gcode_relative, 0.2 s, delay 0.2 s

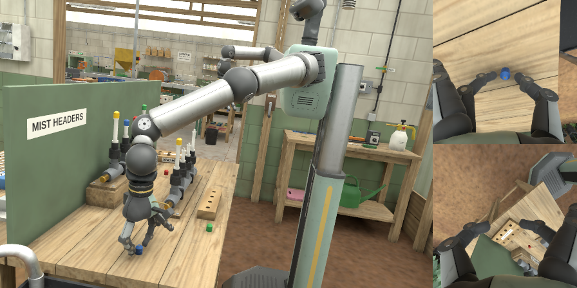R 436 -399 283, 0 0 -100, -78 62 0, 47, tips 0 -33 129, 23 103 129, 0 31 130, -23 103 129. L 479 677 25, -2 -4 -100, 38 92 -5, 30, tips 0 26 144, 23 -102 130, 0 -22 145, -23 -101 130. Base. Camera 238 1387 483, 10 -97 -22, -98 -13 12

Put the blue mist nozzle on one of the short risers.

T1 G91 G1 X0.0 Y0.0 Z0.0 A0.0 B0.0 C0.0 S46.9
T2 G91 G1 X0.0 Y0.0 Z0.0 A0.0 B0.0 C0.0 S11.9
T2 M100 (thumb) 0.0 5.6 1.3
T2 M100 (index) 0.0 -1.7 -0.2
T2 M100 (middle) 0.0 -10.6 3.5
T2 M100 (ring) 0.0 -0.7 -0.3
